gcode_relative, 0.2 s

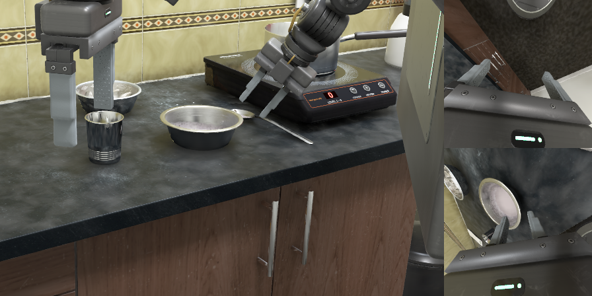R 346 -713 96, 55 -6 -83, -83 10 -55, 40. L 456 -34 282, 0 0 -100, 0 100 0, 110. Camera 217 661 531, 13 -92 -36, -99 -16 5

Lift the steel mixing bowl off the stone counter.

T1 G91 G1 X0.0 Y-0.9 Z-0.3 A0.1 B0.0 C0.6 S40.1
